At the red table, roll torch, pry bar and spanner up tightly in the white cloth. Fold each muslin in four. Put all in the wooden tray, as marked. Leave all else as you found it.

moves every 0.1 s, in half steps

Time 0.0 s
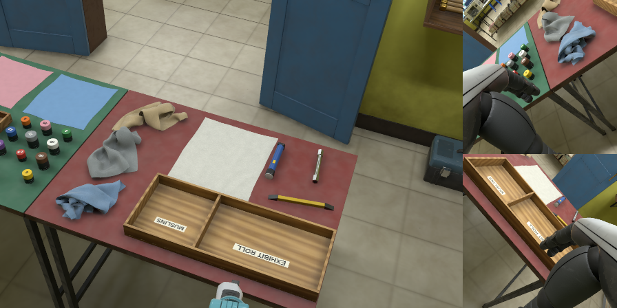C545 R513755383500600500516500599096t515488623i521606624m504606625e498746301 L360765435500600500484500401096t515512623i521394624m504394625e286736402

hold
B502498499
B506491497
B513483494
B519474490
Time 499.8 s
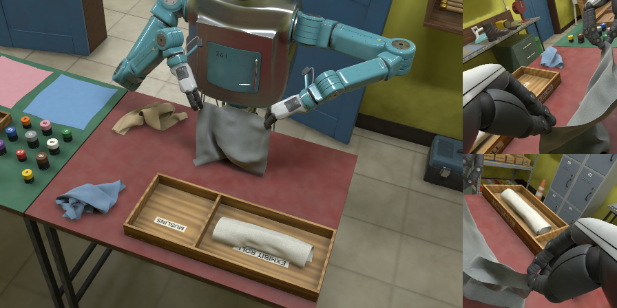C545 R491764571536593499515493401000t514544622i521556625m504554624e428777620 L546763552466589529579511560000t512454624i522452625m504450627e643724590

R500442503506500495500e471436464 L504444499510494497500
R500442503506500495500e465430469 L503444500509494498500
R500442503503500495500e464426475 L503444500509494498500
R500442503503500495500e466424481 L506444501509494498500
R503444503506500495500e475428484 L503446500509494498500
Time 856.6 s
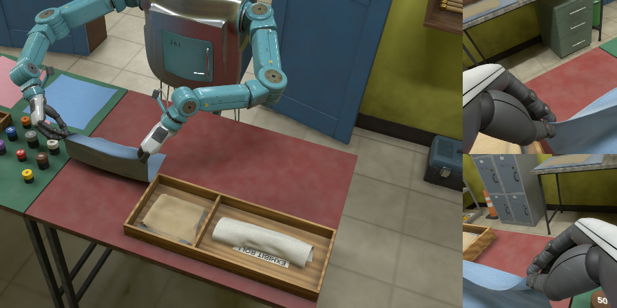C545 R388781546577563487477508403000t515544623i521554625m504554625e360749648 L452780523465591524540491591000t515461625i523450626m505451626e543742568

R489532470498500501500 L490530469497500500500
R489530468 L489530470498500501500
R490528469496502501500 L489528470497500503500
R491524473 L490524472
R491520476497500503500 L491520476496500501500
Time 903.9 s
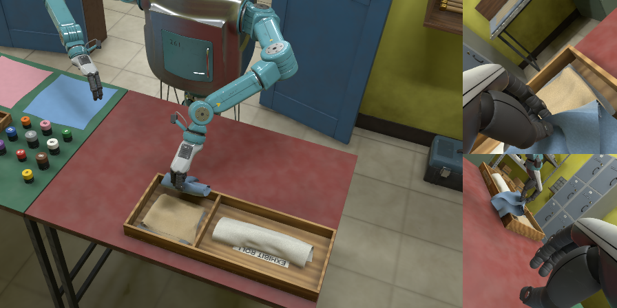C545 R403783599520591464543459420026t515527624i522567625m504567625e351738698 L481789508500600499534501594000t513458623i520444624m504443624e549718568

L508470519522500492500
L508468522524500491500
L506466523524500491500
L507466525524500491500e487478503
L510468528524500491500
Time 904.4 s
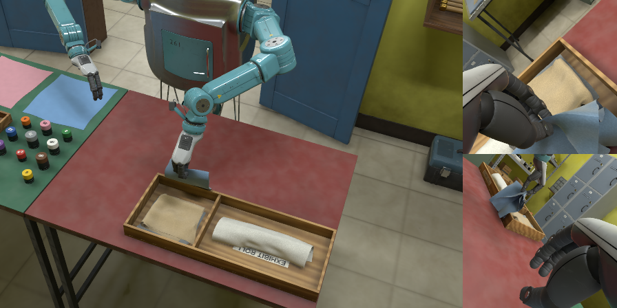C545 R403783599520591464543459420026t515527624i522567625m504567625e351738698 L483781515507598519533480592000t514458623i520444624m504443624e547713569

L510468528525500493500
L510470531527500491500
L508470529524500491500
L509474527524500491500
L509480524524500491500
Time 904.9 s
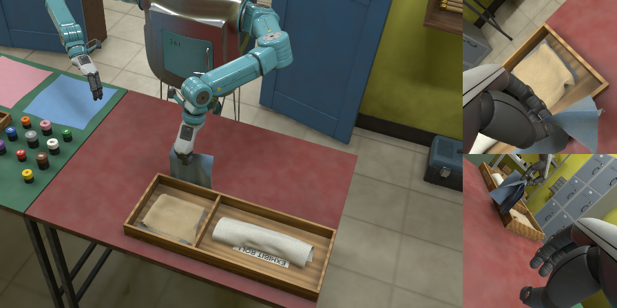C545 R403783599520591464543459420026t515527624i522567625m504567625e351738698 L486772524514591540530458585000t514458623i520444624m504443624e545711569

L506486521525500490500
L505492519525500490500
L505494516524500491500
L507496515524500491500
L506498513524500491500
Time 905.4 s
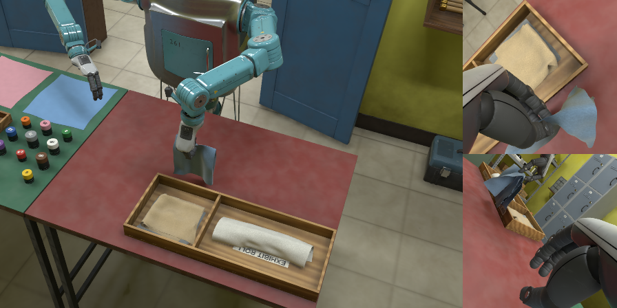C545 R403783599519591464543459420026t515527624i522567625m504567625e351738698 L488769529521578559526437574000t514458623i520444624m504443624e537712568

L504498512518500493500
L503498510513500494500
L502500506507500497500
hold
hold
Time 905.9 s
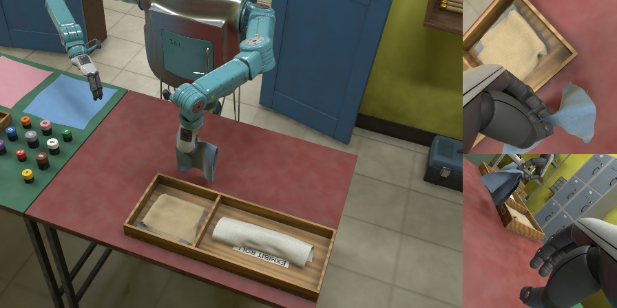C545 R403783599519591464543459420026t515527624i522567625m504567625e351738698 L489769532524570567523429566000t514458623i520444624m504443624e533715568

hold
hold
hold
hold
hold
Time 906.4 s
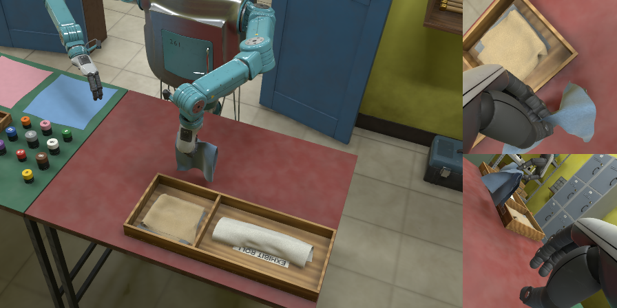C545 R403783599520591464543459420026t515527624i522567625m504567625e351738698 L489769532524571567523429567000t514458623i520444624m504443624e533714568

hold
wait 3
R521504491500502500500t501501500i499499500m500499500 L499502498
R542508482500504500500t501505499i499497499m500498499 L499506496
R555512473500506500500t501500500i499500500m500499500 L498512494498500501500
R563512470498510501500t500504499i500497499m500499499 L498514494497500503500
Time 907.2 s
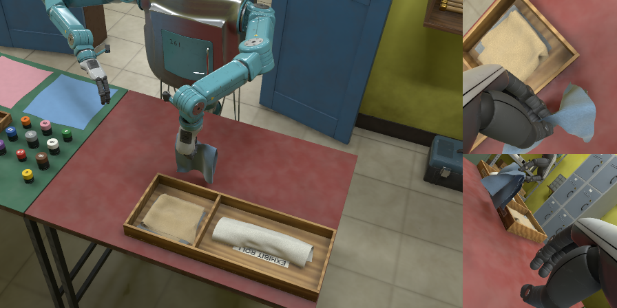C545 R412785594518592464541460418022t515529624i521566625m504566625e351747692 L488771531523571566524430567000t514458623i520444624m504443624e532715568

R570514466497510500500t500499501i500500501m500499501 L498514494
R574514464497510500500i500501500m500500501 L499514493497500500500
R576514464498510501500t500504500i500498500m500498500 L498516491496502501500
R578514463500510500500t500503500i500496500m500496500 L498514491
R578514463499510498500t500503500 L498514491497500503500
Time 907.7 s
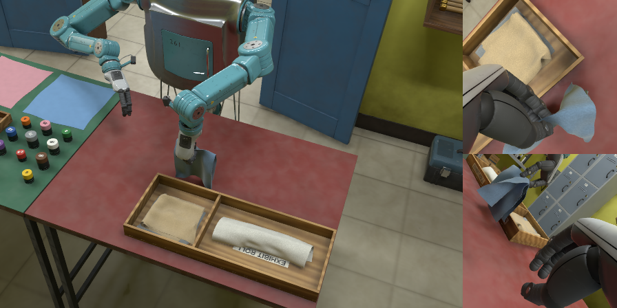C545 R431789585515591462533459415017t515532624i521563625m504563625e362772674 L488774529523573564525432569000t514458623i520444624m504443624e532717568

R576514464497510500500t500502500i500497500m500496500 L497512493496500501500
R576514464498510501500t500503499m500499499 L497510490496500501500
R576514464498510501500t500507498i500496499m500498499 L496508488496500501500
R575514463500510500500t500499500i500501500m499500500e579538439 L494506487496500501500
R575514463500510500500t500502500i500498500m500498500e580530443 L493502485496500501500
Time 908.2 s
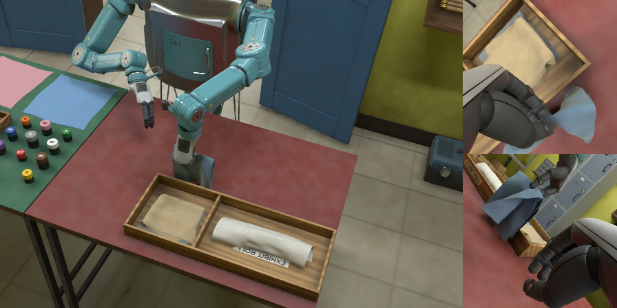C545 R451793575511591460525458413010t515535623i521560625m504560625e383787657 L487777525522576561526435571000t514458623i520444624m504443624e530719568

R575514460498510501500t500497502i500500501m500499501e582526449 L495500484496500501500
R575516460500510500500t500499500i501500500m501500500e584520455 L495502484496500501500
R574514461500510500500t500505499i500496499m500498500e583514459 L495502484497500503500
R575514463500510500500t500501500i500499500m500499500e581508463 L495502484495500504500
R575514463497510500500t500504499i500497499m500498499e580504466 L495502484494500502500
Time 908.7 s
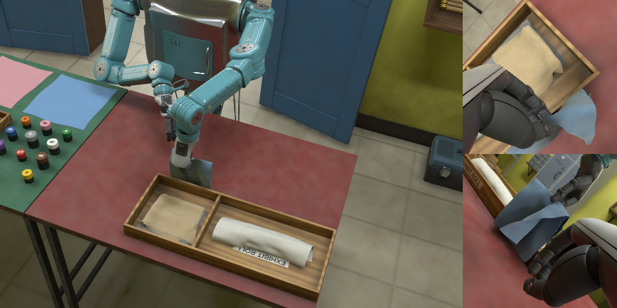C545 R471797564507591459516458411007t515537624i521558625m504558625e405792645 L485777521520579558527438574000t514458623i520444624m504443624e526720568

R574514461497510500500t500498501i500500501m500498500e578496466 L495500484
R572514462500508500500t500499500i501500500m500499500e564484458 L495502484496500501500
R568512466500508500500t500504499i500498499m500499500e549470450 L493502485496500501500
R559510471500508500500t500499500i500499500m500501500e538466454 L496502485496500501500
R547508475499506498500t500504499i499497499m500499499e530468463 L494500489
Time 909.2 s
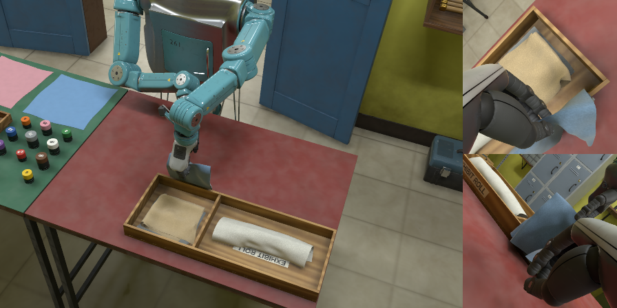C545 R489800555504591458509458410004t515538623i521556625m504557625e421787633 L484778517520581556527441576000t514458623i520444624m504443624e520722569

R524504486t501508498i499494499m500497499e516482479
R509502495t501513496i499492497m500495498
Rt499497501i501502501m500500501
R500500500t500497501i501502501m500502501
Rt500497501m500502501
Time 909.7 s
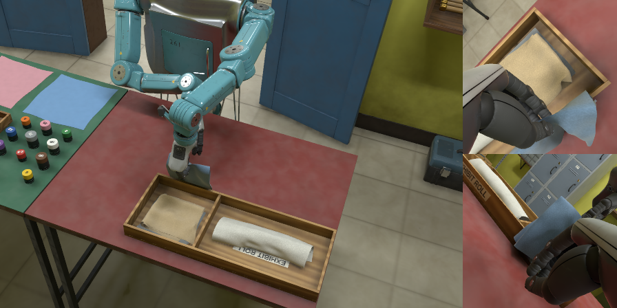C545 R491801554504591458509458410000t515540623i521555625m504556625e424785631 L483778517520581556527441576000t514458623i520444624m504443624e519723569

Rt500497502i500502501m500501501
Rt500497501
R502500499t500498501i500501500
R507504487e503484485
R513506472e506470472
R519508459e512462464
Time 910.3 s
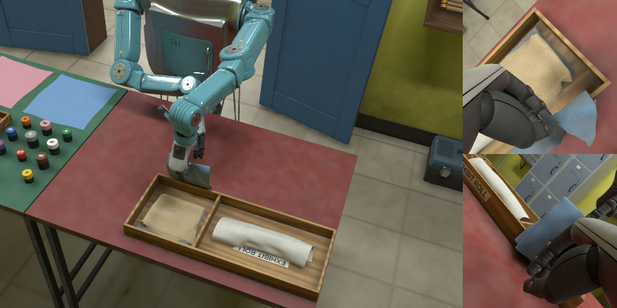C545 R493802550504591458508458410004t515537624i521556625m504556625e424782628 L483778517520581556527441576000t514458623i520444624m504443624e519723569

R521510452e518460465
R517510451e522458467
R514510450e522458470
R507510451500500500500e519460472
R499508454e514464476
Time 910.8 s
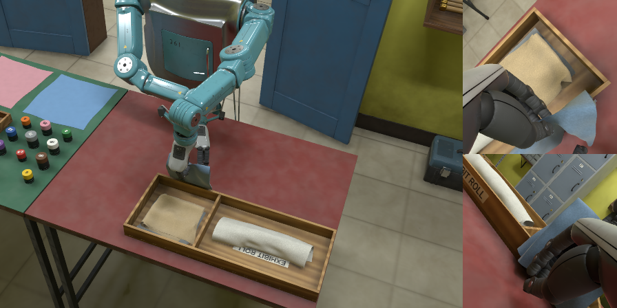C545 R496805537503591458509458410004t515537624i521556625m504556625e430771620 L483778517520581556527441576000t514458623i520444624m504443624e519723569

R494506464e505466481
R487504472e497472484
R481502482e488484492
R475502492
R473502499
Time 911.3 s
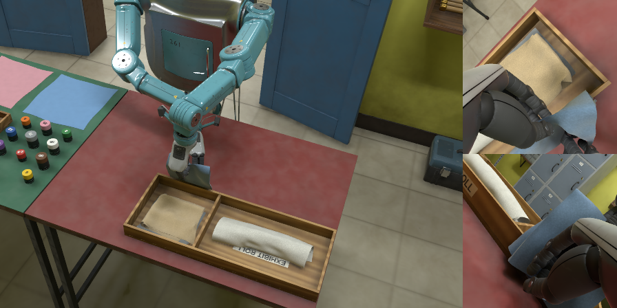C545 R492805532504591458509458410004t515537624i521556625m504556625e428765616 L483778517520581556527441576000t514458623i520444624m504443624e519723569

R470502501
R470502504
R468500505
R469500507
R472500507
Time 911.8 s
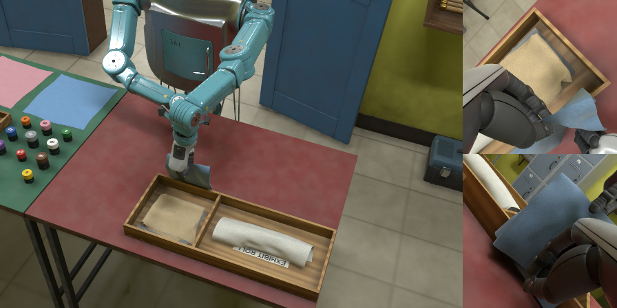C545 R484806533504591458509458410004t515537624i521556625m504556625e420767617 L483778517520581556527441576000t514458623i520444624m504443624e519723569

R474500506
R473500504
R473500504e473496501
R477500503e474494500
R481500502
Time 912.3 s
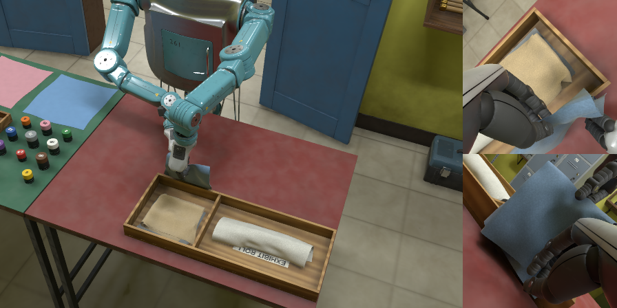C545 R477805534504591458509458410004t515537624i521556625m504556625e413767618 L483778517520581556527441576000t514458623i520444624m504443624e519723569

R484500503
hold
hold
R500502500
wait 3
R500500500 L498504494496500501500
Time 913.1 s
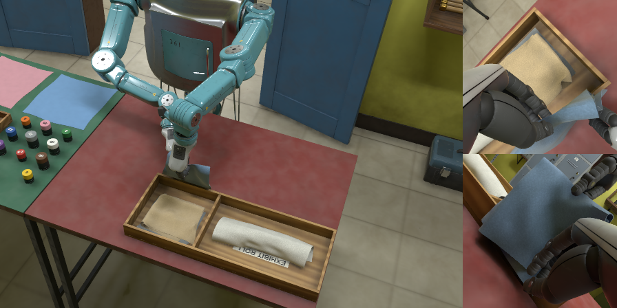C545 R475806534504591458509458410004t515537624i521556625m504556625e411767618 L483778517520581556527441576000t514458623i520444624m504443624e519723569

L498506488493500503500
R501498502 L497508484490500503500
L496510483487500506500
R501498502 L495512481484500505500
R501498502 L496512480484500505500
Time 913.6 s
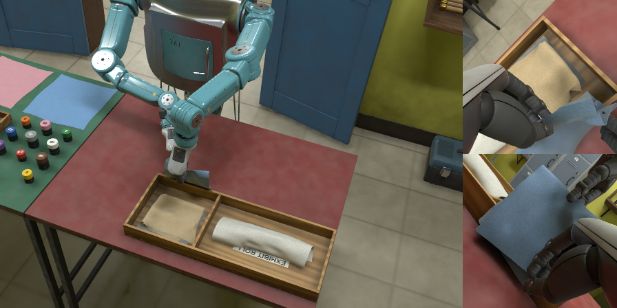C545 R476805534504591458509458410004t515537624i521556625m504556625e411767618 L482780512517587547529450582000t514458623i520444624m504443624e524722568

L495514481484500505500e520492496
R500498503 L493516482485500507500
R500496503 L495516481485500507500
R501496502 L495516481484500505500
R500496500 L495518481484498505500
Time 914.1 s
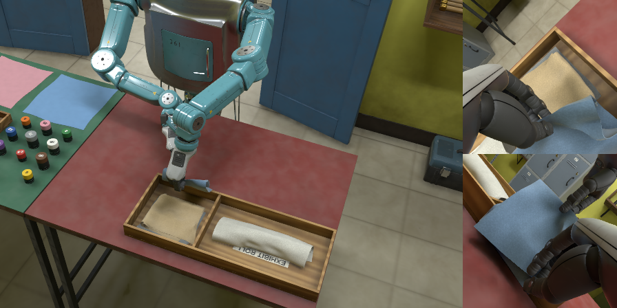C545 R476805535504591458509458410004t515537624i521556625m504556625e411767618 L481785507512593534532464588000t514458623i520444624m504443624e528722567

R500496500 L496518483484500505500
R500496500 L496518483485500507500
R500496500 L496518485485500507500
L496516488488500504500
R500498500 L497512490491500502500
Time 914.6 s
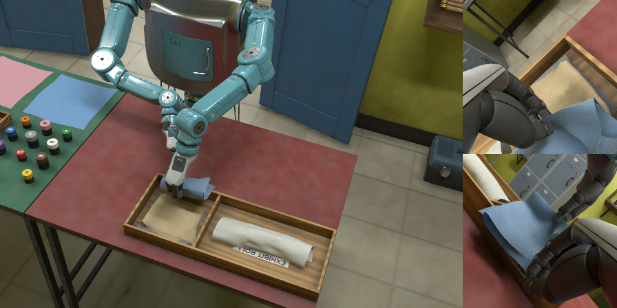C545 R476804535504591458509458410004t515537624i521556625m504556625e410767618 L480789502508597521533477592000t514458623i520444624m504443624e532723567

L498508494494500502500
hold
hold
hold
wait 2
L499504493498500501500
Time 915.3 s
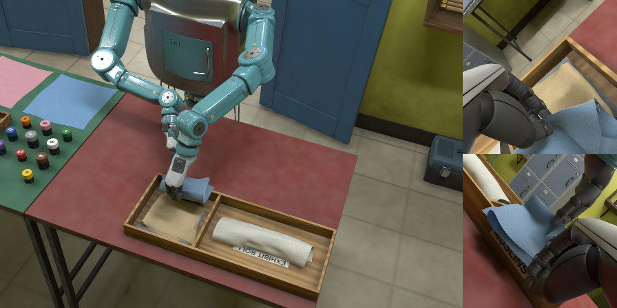C545 R476803535504591458509458410004t515537624i521556625m504556625e410766618 L479790501507598519533480592000t514458623i520444624m504443624e533723567

L497508487496500501500
R500500500 L495512484493500503500
L493514482490500503500
L494516479488500504500
L492518478488500504500
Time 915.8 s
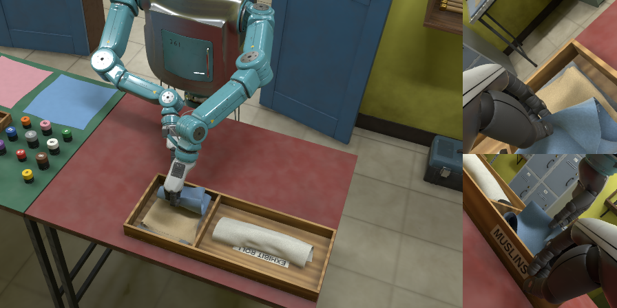C545 R476803535504591458509458410004t515537624i521556625m504556625e410766618 L478794497504599512533487593000t514458623i520444624m504443624e531726567

L494518477488500504500
L494518477488500504500
L494518477487500503500
L492518478487500503500
L494518479488500504500
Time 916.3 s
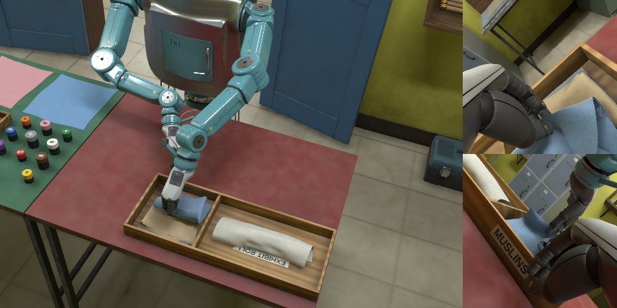C545 R476803535504591458509458410004t515537624i521556625m504556625e410766618 L476798490501600501534498594000t514458623i520444624m504443624e529731567

L492518478487500506500
L492520478487500506500
L492520478488500504500
L492518478488500504500
L492516481488500504500
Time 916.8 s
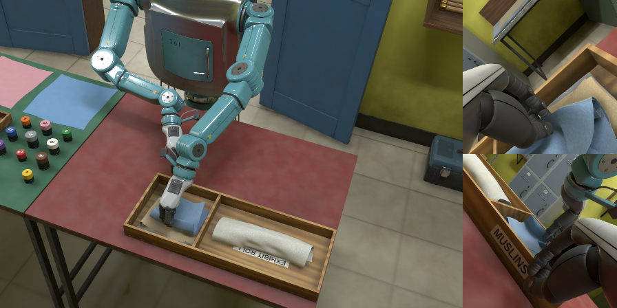C545 R476803535504591458509458410004t515537624i521556625m504556625e410766618 L474803484496599490534510594000t514458623i520444624m504443624e525737568

L495514484491500502500
L496510485494500502500
L498508491
hold
hold
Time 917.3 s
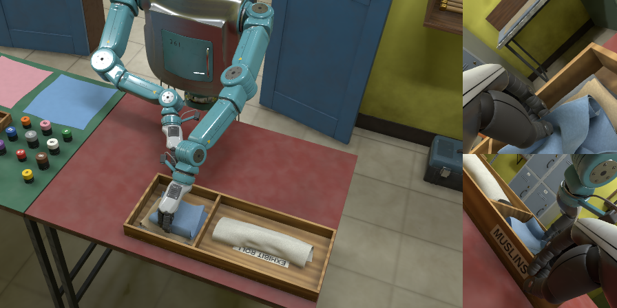C545 R476803535504591458509458410004t515537624i521556625m504556625e410766618 L473806481495599486533515593000t514458623i520444624m504443624e521742569

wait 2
Lt503488495i500509497
Li500508497m500504499
L499500498t502493497i500506498m500503499
L499500498497498500500t502502500i500501500m500499501
Lt501508501i500496501m500497501
Lt501508502
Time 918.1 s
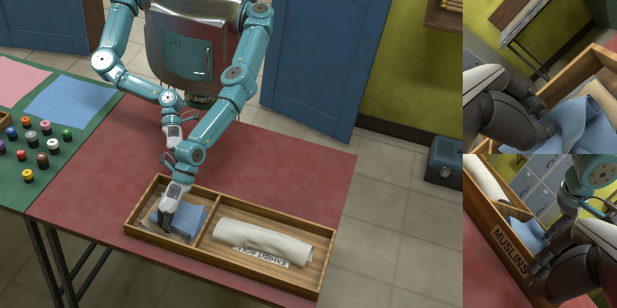C545 R476803535504591458509458410004t515537624i521556625m504556625e410767618 L473806481495599485533516593005t515462623i521442625m504441625e521741569

Lt500510501i500493500m500495500
L499498498498500501500t500504501i500497500m500498500
L499496496493500501500t500504500i500496500m500496500
L499494496487500503500
L499494496484500505500t500503500
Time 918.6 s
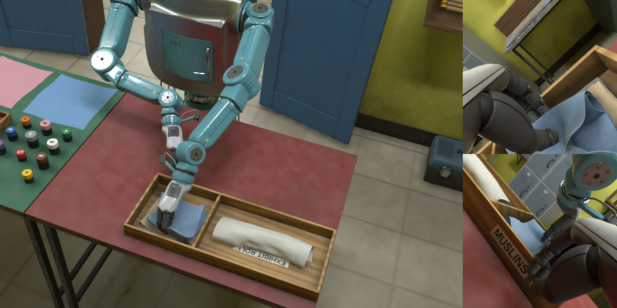C545 R476803535504591458509458410004t515537624i521556625m504556625e410766618 L473805480493597478532523592019t515470624i521436625m504436625e523740569

L498494494481500508500t500502500
L497494493479500509500e525504496
L494492492479502509500e527518499
L499490493482500507500
L499484496484500505500t500502500i500498500m500498500
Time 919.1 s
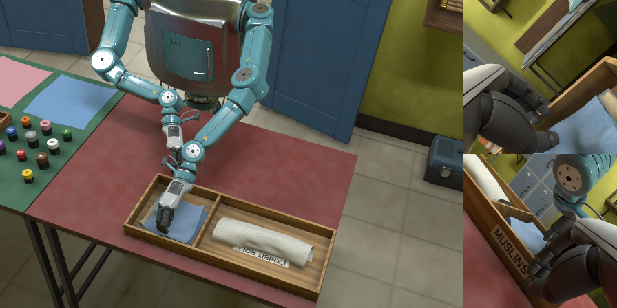C545 R476803535504591458509458410004t515537624i521556625m504556625e410766618 L472802477487592462530540586020t515471624i521436625m504436625e529741568

L500472500494500502500
L503466507504500499500i500498500m500498500
L507462515510500497500t501502500i500497500m500497500
L508464522513500494500
L511464527518500493500t500503500i500497500m500497500
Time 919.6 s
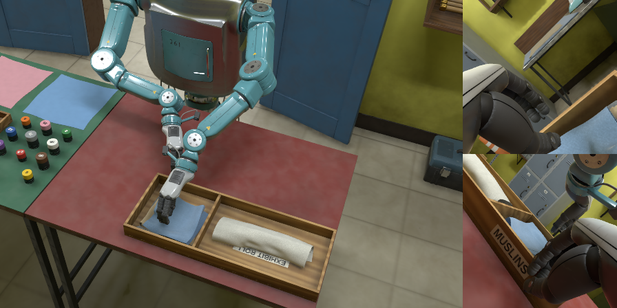C545 R476803535504591458509458410004t515537624i521556625m504556625e410766618 L473793481489594467531535588027t515474625i521432625m504432625e535733567

L514466533522500492500t500502500e518442501
L518468535522500492500t500504500i500497500m500497500
L515470534522500492500t500502500
L514474530518500493500t500503500i500497500m501497500
L509478524513502494500
